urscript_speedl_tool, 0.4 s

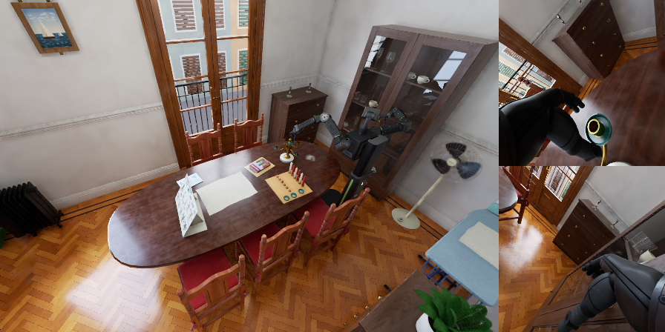R 1539 1154 2127, 0 100 0, -52 0 85, 81, tips 13 -10 103, 18 89 104, 3 90 105, -11 90 102, -24 88 86. L 532 1296 1964, -1 100 -4, 13 -4 -99, 66, tips 13 0 104, 20 -79 105, 5 -79 105, -9 -34 54, -18 -33 50. Base. Camera 1497, 2 66 75, 100 -3 0

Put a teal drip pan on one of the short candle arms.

speedl(in_tool([0.000, 0.000, 0.000, 0.00, 0.00, 0.00]), a=5) # right
rq_move(0) # right
set_thumb([0.000, 0.000, 0.000]) # right
set_index([0.000, 0.000, 0.000]) # right
set_middle([0.000, 0.000, 0.000]) # right
set_ring([0.000, 0.000, 0.000]) # right
set_little([0.000, 0.000, 0.000]) # right
speedl(in_tool([0.000, -0.001, -0.002, 0.00, 0.00, 0.00]), a=5) # left
rq_move(45) # left
set_thumb([0.000, 0.000, 0.000]) # left
set_index([0.000, 0.000, 0.000]) # left
set_middle([0.000, 0.000, 0.000]) # left
set_ring([0.000, 0.000, 0.000]) # left
set_little([0.000, 0.000, 0.000]) # left
set_base([0.000, 0.000, 0.000])
